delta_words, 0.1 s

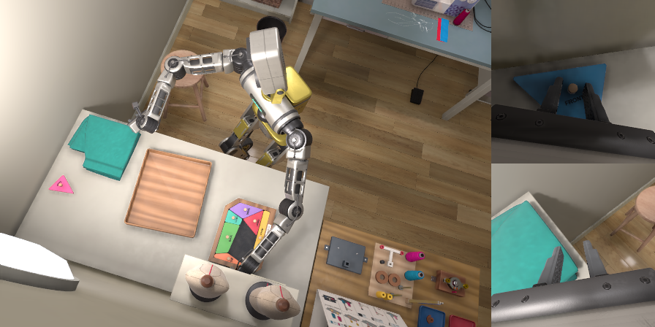R -378 1537 762, -50 72 48, 69 -1 72, 33. L 76 1623 -23, -45 72 -53, -76 0 65, 33. Base. Camera 1648, 10 94 34, 99 -10 0

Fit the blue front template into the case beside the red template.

L right 0 close 33 B500500500
